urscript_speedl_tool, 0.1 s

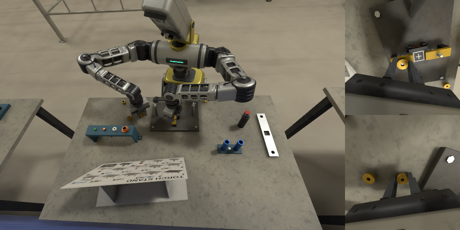R -236 786 516, 0 100 0, 89 0 46, 28. L -41 726 454, 0 100 0, 47 0 88, 29. Base. Camera 800, -6 84 54, 100 7 0

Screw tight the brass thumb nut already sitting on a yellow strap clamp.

speedl(in_tool([0.000, 0.000, 0.000, 0.00, 0.00, 0.00]), a=5) # right
rq_move(255) # right
speedl(in_tool([0.000, 0.000, 0.000, 0.00, 0.00, 2.26]), a=5) # left
rq_move(254) # left
set_base([0.000, 0.000, 0.00])
